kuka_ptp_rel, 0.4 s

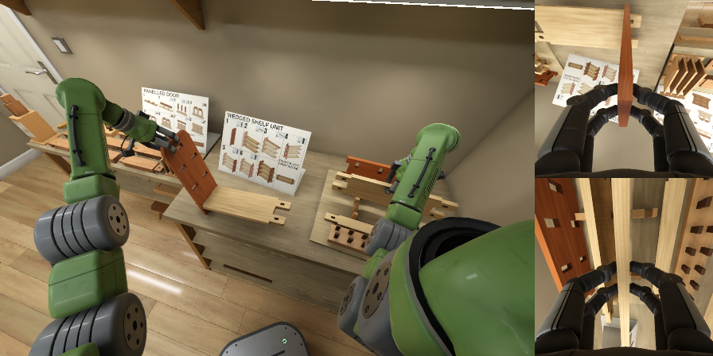R joints 53 10 61 49 59 -143 -135, 409 -611 970, 13 -10 -99, -76 63 -16, 9, tips 19 -12 146, 18 13 146, -18 13 146, -18 -12 146. L joints 4 46 53 16 72 -122 -78, 720 115 1112, 26 -47 -85, 60 76 -24, 9, tips 18 13 146, 18 -12 146, -18 -12 146, -18 13 146. Torso joints 700. Base. Head -18 48. Camera 110 -29 1545, 63 -21 -74, -31 -95 0

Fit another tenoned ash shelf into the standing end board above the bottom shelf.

R: PTP_REL {A1 0.28, A2 -22.63, A3 15.09, A4 22.32, A5 2.37, A6 1.56, A7 11.50}
R: GRIP(0.0)
L: PTP_REL {A1 -0.87, A2 1.55, A3 -0.60, A4 -1.23, A5 -1.53, A6 0.67, A7 0.06}
L: GRIP(0.0)
SET_torso({t1 -4.3})
